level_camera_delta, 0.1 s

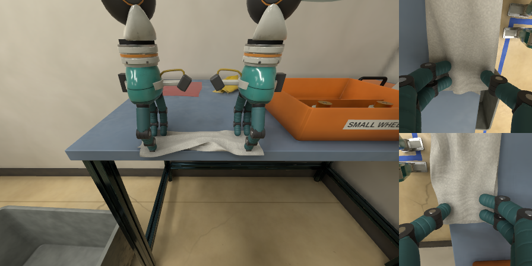R 103 181 274, 0 100 1, 0 -1 100, 37, tips 0 -28 146, 12 26 146, -12 26 146. L -98 181 273, 0 100 1, 0 1 -100, 38, tips 0 29 146, 12 -26 147, -12 -26 147. Base. Head 0 32. Camera 199, 0 53 85, 100 0 0

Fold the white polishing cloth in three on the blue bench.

R500492499502500499514t500492500i500505500m500508500 L500492499502500500515t500506500i500493499m500492499 B500500500 E501500
